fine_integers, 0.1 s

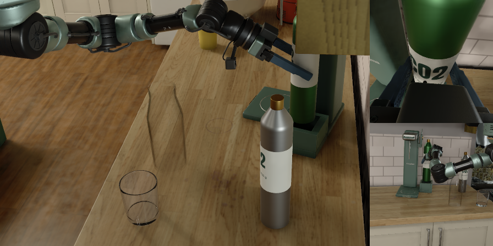R 643 -161 214, 71 -50 -50, -58 -82 0, 59. Camera -2 -1098 842, 28 78 -56, 92 -39 -8
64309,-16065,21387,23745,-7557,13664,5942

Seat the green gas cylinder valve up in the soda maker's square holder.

64121,-15986,20481,23697,-7556,13728,4943
